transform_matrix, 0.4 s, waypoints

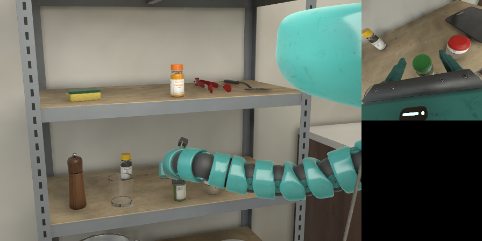R 676 296 881, 84 -29 -46, -33 -94 0, 86. Camera -539 642 1328, 94 -27 -20, -28 -96 -1
matrix: 0.435 -0.328 0.839 0.676 -0.151 -0.945 -0.291 0.296 0.888 -0.001 -0.460 0.881; gripper: 0.086

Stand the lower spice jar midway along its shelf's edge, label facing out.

matrix: 0.597 0.071 0.799 0.676 0.042 -0.997 0.057 0.302 0.801 0.000 -0.598 0.879
